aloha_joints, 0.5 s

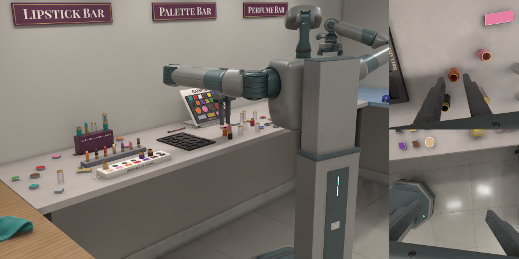R joints 161 80 -131 121 -65 110 -139, 381 -477 307, 0 0 -100, 0 -100 0, 128. L joints 94 30 -97 111 -89 84 96, 545 101 75, 0 0 -100, 26 -97 0, 36. Torso joints 687. Base. Camera -1314 1193 622, 87 -42 -26, -45 -89 -3
[1.632, 0.529, -1.698, 1.941, -1.554, 1.461, 1.670, 0.28, 2.814, 1.393, -2.281, 2.104, -1.136, 1.919, -2.427, 1.00, 0.687, 0.000, 0.000, 0.000]

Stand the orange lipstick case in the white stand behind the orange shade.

[1.567, 0.527, -1.731, 1.935, -1.631, 1.419, 1.676, 0.28, 2.815, 1.394, -2.281, 2.105, -1.136, 1.920, -2.427, 1.00, 0.687, 0.000, 0.000, 0.000]
